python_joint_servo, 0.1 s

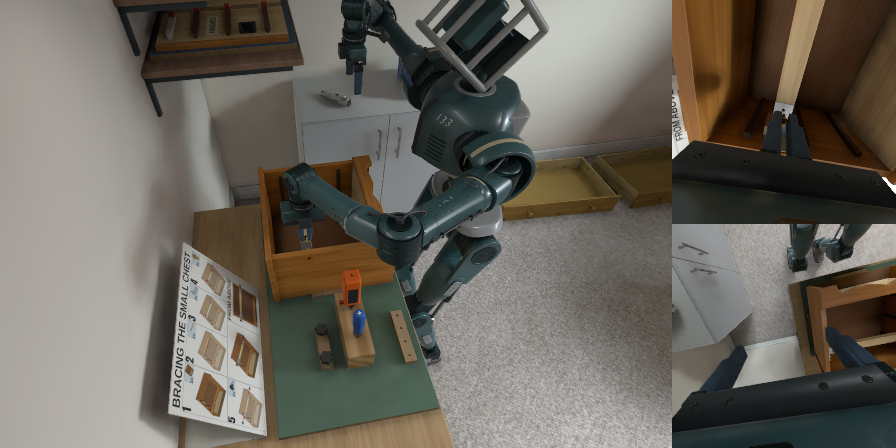R joints 128 71 -87 128 -54 112 -115, 275 -274 1216, -1 0 -100, 0 100 0, 110. L joints 93 32 -98 92 -88 84 -30, 487 128 996, -1 1 -100, -100 0 1, 8. Torso joints 454. Base. Camera 533 853 1850, -12 -66 -75, -98 18 0
right.servo_j([2.240, 1.236, -1.524, 2.235, -0.938, 1.946, -2.012])
right.gripper.move(0.110)
left.servo_j([1.620, 0.554, -1.715, 1.612, -1.531, 1.461, -0.521])
left.gripper.move(0.008)
torso.move(0.454)
base.move(0.000, 0.000, 0.000)

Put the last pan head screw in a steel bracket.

left.servo_j([1.612, 0.559, -1.720, 1.618, -1.544, 1.448, -0.518])
